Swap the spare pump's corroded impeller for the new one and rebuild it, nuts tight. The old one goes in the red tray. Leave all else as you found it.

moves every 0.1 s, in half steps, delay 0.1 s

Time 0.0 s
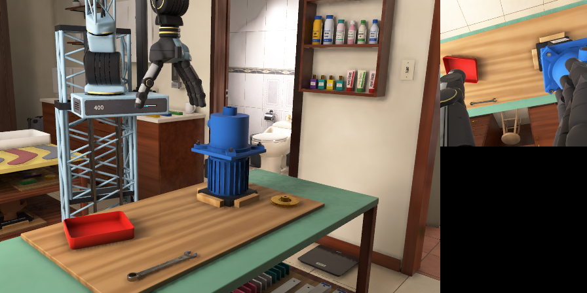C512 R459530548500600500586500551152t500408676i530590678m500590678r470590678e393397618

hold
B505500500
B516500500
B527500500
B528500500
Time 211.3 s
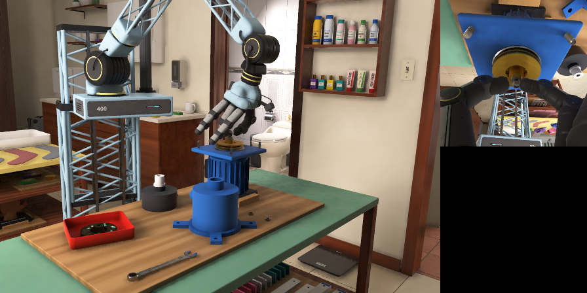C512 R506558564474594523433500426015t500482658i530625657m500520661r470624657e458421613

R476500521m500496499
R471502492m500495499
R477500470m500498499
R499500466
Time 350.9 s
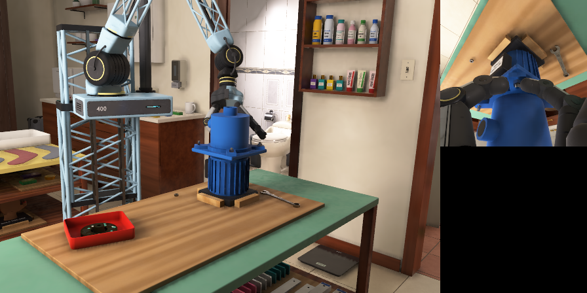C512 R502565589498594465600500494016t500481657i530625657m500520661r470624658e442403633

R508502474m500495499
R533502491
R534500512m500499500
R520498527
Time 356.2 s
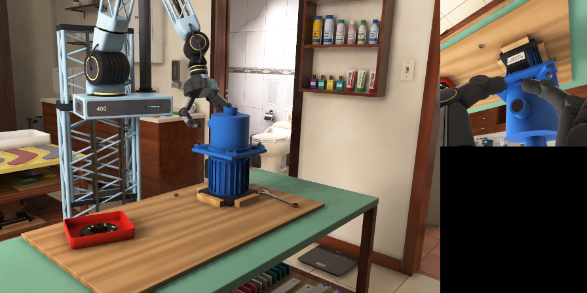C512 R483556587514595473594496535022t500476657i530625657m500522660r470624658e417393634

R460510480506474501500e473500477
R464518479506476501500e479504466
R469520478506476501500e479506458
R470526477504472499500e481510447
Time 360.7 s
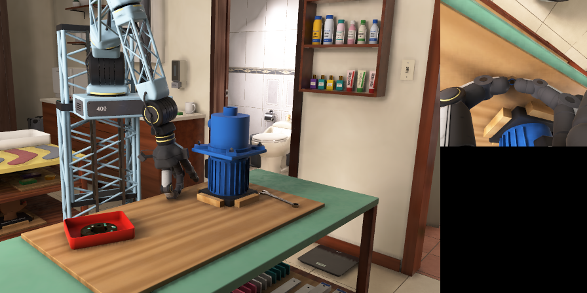C512 R463608565518598508523488597006t500482657i530618662m500511660r470615665e412431568

R503462500500496500500i500492505m500497499
R505446496500492500500t500502499i500494504
R508428491500482500500i500497502
R513412488500472500500
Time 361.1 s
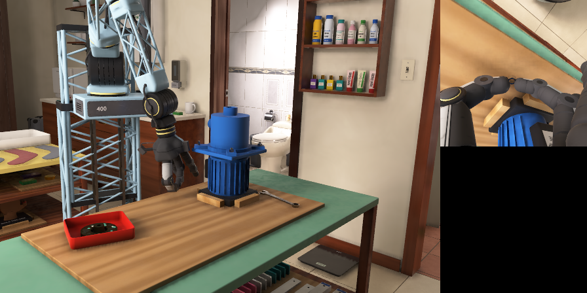C512 R463600565518598508520488597005t500482658i530609669m500511660r470612667e407426571

R518404487501464502500i500501499
R519400486503462500500e435470523
R521400484502462499500t500503498i500499500m500496498r500499500e442474523
R523400488502462499500t500504498i500498501r500498501
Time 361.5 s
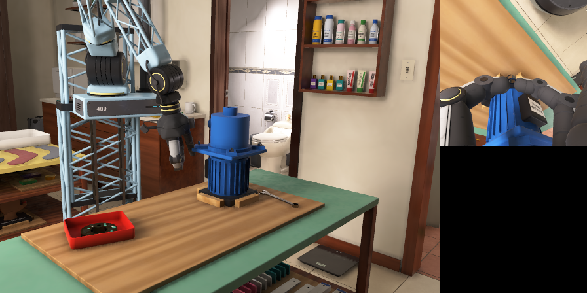C512 R466581562515598512497488599005t500482658i530608669m500511660r470612667e394418577

R534406495502468499500i500496503m500495498r500496502
R545418504503476500500i500495503r500494504
R555446514i500495503r500493504
R558472517500494500500i500495502r500493504
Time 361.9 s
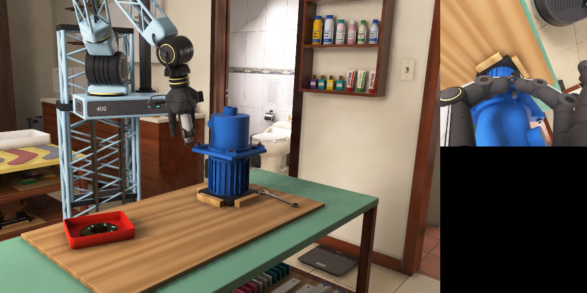C512 R473561561512598515475488596005t500482658i530605671m500511661r470609669e387414581

R538492511
R515498504m500495498r500497502
R500500500t500502499i500503499m500497499r500501499
Ri500506497r500505497
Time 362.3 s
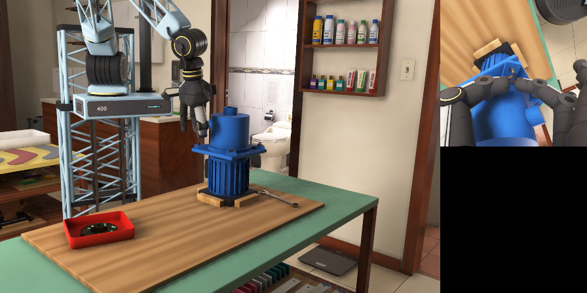C512 R481558563511598516472488595005t500482658i530600673m500511661r470602673e391414582

Ri500507496m500497498r500506496
R500502500500500497500i500506497r500506497
R498506501499500496500
R498510504498502494500
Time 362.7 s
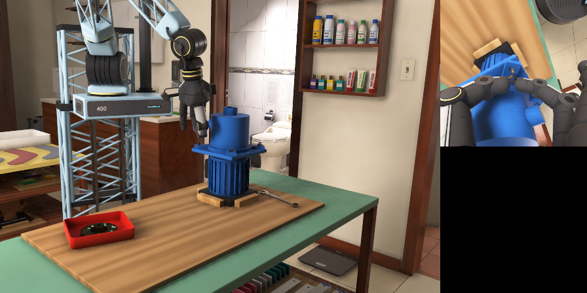C512 R481558563512598516472488595005t500482658i530607670m500511661r470607670e391414581

R498510507500502493500i500501499r500501499
R498512504500500493500
R498512501
R498514501499500498500
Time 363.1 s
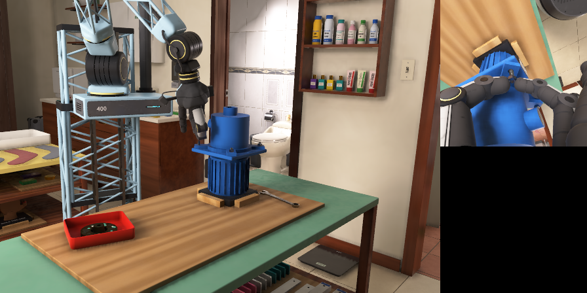C512 R481560564517597515472490596005t500482658i530609668m500511661r470609669e389414581

R501512502
R500512500
R500510500
hold
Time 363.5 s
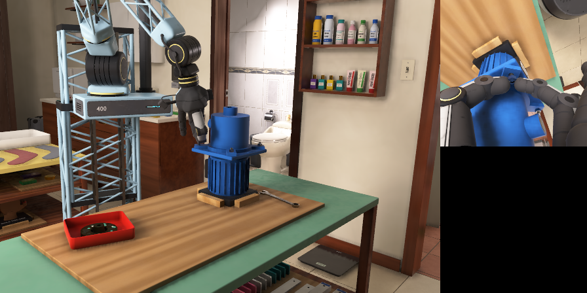C512 R481563564517597514473491596005t500482658i530610668m500511661r470610668e389415580

hold
Rm500498499
Rt500501500m500499500
Rt500499500m500501500
hold
Rt500498500
Rt500498500m500502500
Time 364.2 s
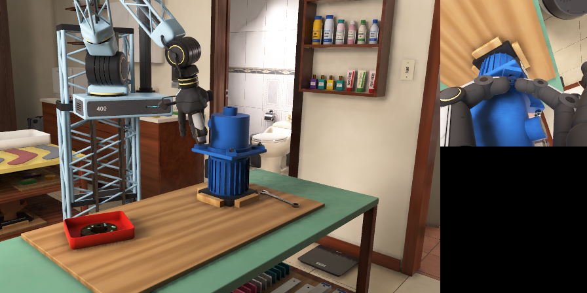C512 R481563564517597514473491596007t500482658i530610668m500512660r470610668e390415580

Rt500496500m500503500
Rt500497500m500503500
Rt500499500i500505496m500504500r500505496
Rt500501500i500510493r500510493
R502500499499500498500t500502500i500511492r500511492
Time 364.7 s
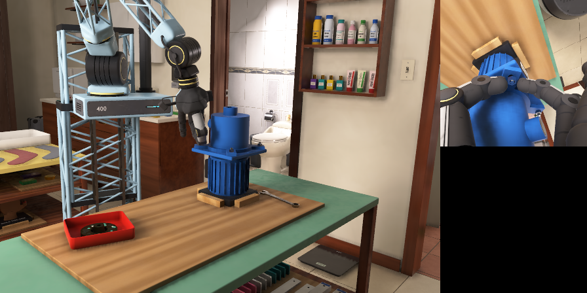C512 R481563564517597514472491596014t500479658i530612666m500516660r470612667e390415579

R507498500497500490500i500509493r500509493
R512494503496500481500i500506495r500506495
R512494503494502479500
R510496503495502484500
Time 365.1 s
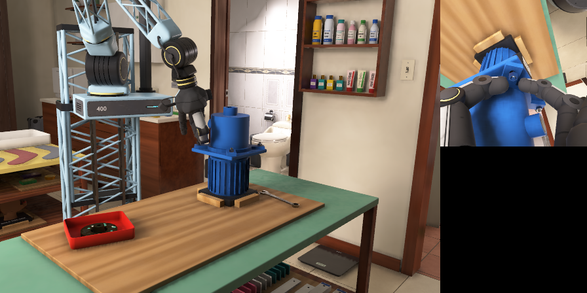C512 R483563564526596512472495596013t500480658i530623658m500517660r470623658e387415580

R508498501496500488500i500501499r500501499
R504500502
R502504509499500496500
R498510514
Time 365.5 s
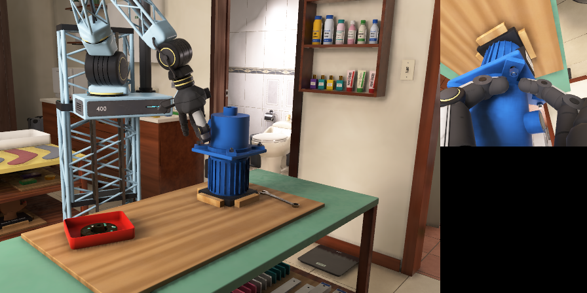C512 R484562565532594510472500596013t500480658i530624657m500517660r470624657e384415580

R484510509
R470504500
R463500497
R460502497
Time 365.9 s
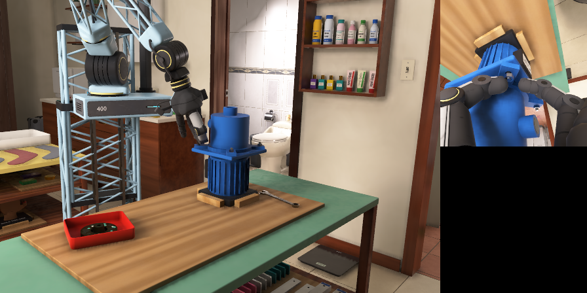C512 R481563565533594509472501596016t500478659i530624657m500517660r470624657e382415580

R478504484t500504499
R503504470t500506498
R524500475t500504499
R534500492t500501500
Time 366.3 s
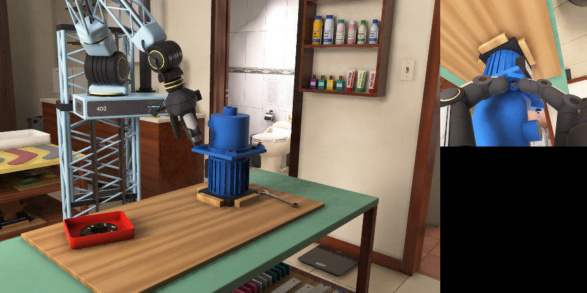C512 R478564561533594510472500596014t500481658i530624657m500518660r470624657e378416579

R540498503m500496499
R540500503
R518502517m500493498
R493502535
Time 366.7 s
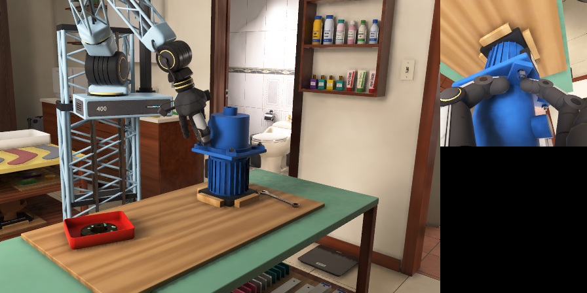C512 R485564562533594510472500596013t500481658i530624657m500518660r470624657e383417577

R476498528m500499500
R469498505m500501500
R462502496
R460504497
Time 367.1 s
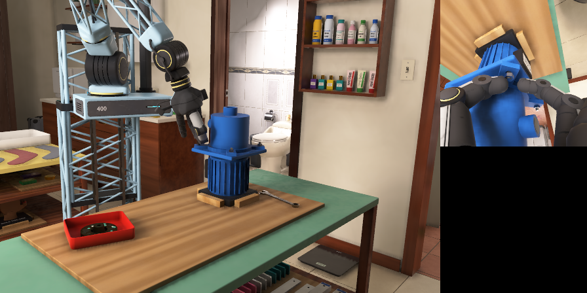C512 R481563565533594509472501596014t500479659i530624657m500516660r470624657e382415580

R479504486t500503499e484506495
R503504470t500505497e499514486
R524500475t500503498
R531500492
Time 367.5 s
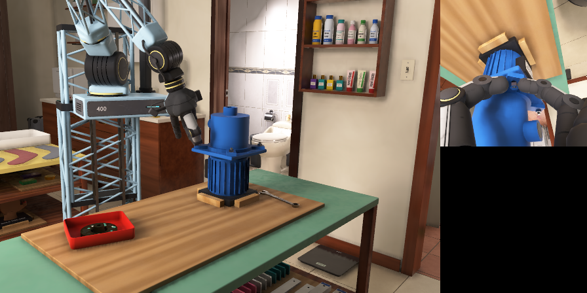C512 R478564561533594510472500596014t500481658i530624657m500518660r470624657e378416579

R538498501
R540500503t500500501m500495499
R519502516m500494498
R496502535m500495499
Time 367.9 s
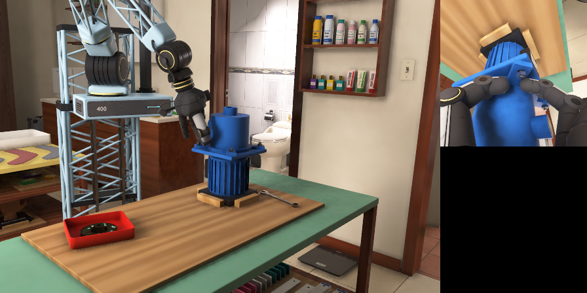C512 R485564562533594510472500596014t500481658i530624657m500518661r470624657e383417578

R477498530m500499500
R469498508
R462502496m500501500
R459504495t500501499m500501500
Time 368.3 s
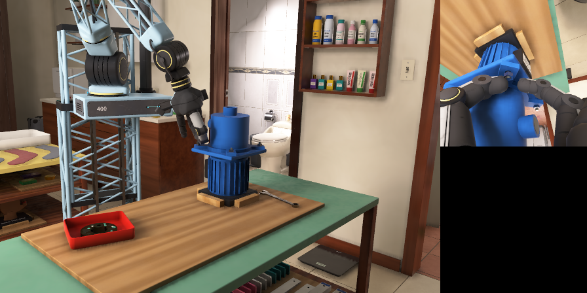C512 R482564566533594509472501596014t500479659i530624657m500516660r470624657e383415581

R475506483t500504498
R503504470
R524502475
R531500492t500501500
